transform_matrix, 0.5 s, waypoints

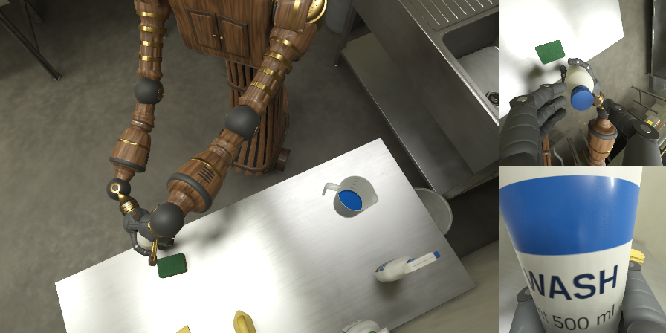R 802 2 1019, 58 78 -22, 81 -53 27, 16, tips 0 -21 142, 23 12 144, 0 12 144, -23 12 144. L 763 26 1190, 11 -43 -90, 20 -87 44, 55, tips 0 40 145, 23 -33 147, 0 -33 147, -23 -33 146. Camera 820 395 2191, -31 -17 -94, -36 93 -5
right matrix: -0.096 0.807 0.583 0.802 0.330 -0.527 0.783 0.002 0.939 0.268 -0.216 1.019; gripper: 0.016; thumb: 0.000 -0.021 0.142; index: 0.023 0.012 0.144; middle: 0.000 0.012 0.144; ring: -0.023 0.012 0.144
left matrix: 0.974 0.198 0.109 0.763 0.225 -0.874 -0.431 0.026 0.009 0.445 -0.896 1.190; gripper: 0.055; thumb: 0.000 0.040 0.145; index: 0.023 -0.033 0.147; middle: 0.000 -0.033 0.147; ring: -0.023 -0.033 0.146

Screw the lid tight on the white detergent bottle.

right matrix: -0.095 0.809 0.580 0.802 0.331 -0.524 0.785 0.002 0.939 0.267 -0.218 1.019; gripper: 0.000; thumb: 0.000 -0.003 0.136; index: 0.023 0.007 0.143; middle: 0.000 0.005 0.143; ring: -0.023 0.004 0.142
left matrix: 0.671 0.734 0.099 0.762 0.715 -0.607 -0.347 0.024 -0.195 0.304 -0.933 1.187; gripper: 0.052; thumb: 0.000 0.036 0.145; index: 0.023 -0.034 0.147; middle: 0.000 -0.034 0.146; ring: -0.023 -0.034 0.147
